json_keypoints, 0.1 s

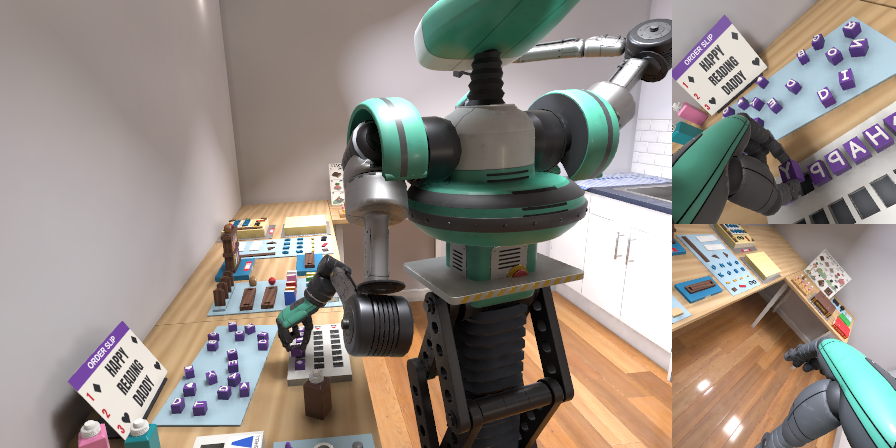R 413 -241 526, 0 0 -100, 100 0 0, 96, tips 15 -12 123, 21 106 124, 4 106 125, -13 107 122, -28 104 102. L 230 350 61, 0 0 -100, -24 -97 0, 10, tips 15 -29 124, 15 -63 125, 7 -45 63, -10 -42 56, -22 -42 51. Base. Camera -696 509 606, 93 -28 -25, -30 -95 -5
{"right": {"points": [413.2, -241.3, 645.9, 355.1, -241.3, 525.9, 471.1, -241.3, 525.8], "thumb": [14.9, -12.0, 123.1], "index": [21.1, 105.6, 124.2], "middle": [3.9, 106.3, 125.3], "ring": [-12.6, 106.7, 121.6], "little": [-28.2, 104.3, 102.2]}, "left": {"points": [229.7, 350.1, 180.7, 226.5, 335.7, 60.7, 233.6, 364.5, 60.7], "thumb": [15.2, -29.4, 124.2], "index": [15.3, -63.5, 125.2], "middle": [6.8, -44.8, 62.8], "ring": [-10.1, -42.2, 56.1], "little": [-21.7, -41.6, 50.9]}, "base": [0.0, 0.0, 0.000]}

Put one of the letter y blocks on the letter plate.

{"right": {"points": [413.4, -241.1, 646.0, 355.2, -241.2, 526.1, 471.2, -241.1, 525.9]}, "left": {"points": [227.1, 343.1, 174.4, 224.6, 333.0, 54.4, 229.5, 352.4, 54.4], "thumb": [16.3, -40.1, 121.5], "index": [17.3, -53.0, 122.2], "middle": [6.8, -44.3, 63.1], "ring": [-10.3, -42.4, 56.0], "little": [-21.3, -41.5, 50.7]}}
